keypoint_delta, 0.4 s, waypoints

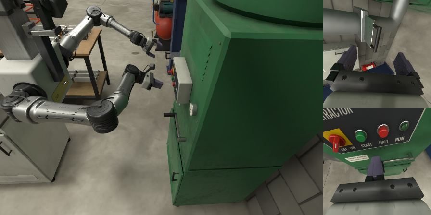R 15 576 768, 90 43 5, 6 0 -100, 0. L -10 593 1225, 86 50 5, -50 86 -3, 94. Base. Camera 1771, 3 70 71, 100 -4 0

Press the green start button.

R525490525 L500500500500500499500500501 B500500500
